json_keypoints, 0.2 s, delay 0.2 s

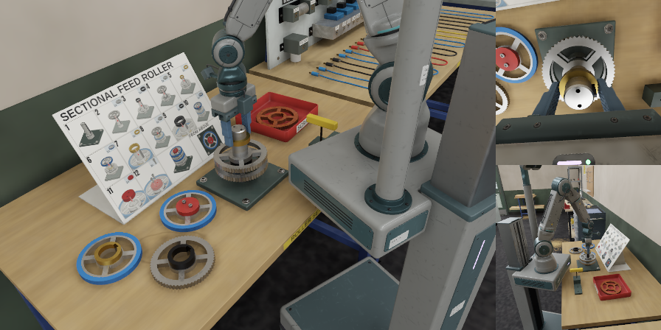R 296 279 145, 0 -1 -100, 33 -94 0, 57. Base. Camera -475 663 682, 71 -37 -59, -51 -86 -7
{"arm": {"points": [296.1, 280.0, 264.5, 283.0, 315.5, 144.3, 308.3, 243.2, 144.7]}, "base": [0.0, 0.0, 0.000]}

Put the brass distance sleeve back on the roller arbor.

{"arm": {"points": [296.2, 280.4, 226.9, 284.6, 311.2, 106.8, 306.8, 248.3, 107.1]}}
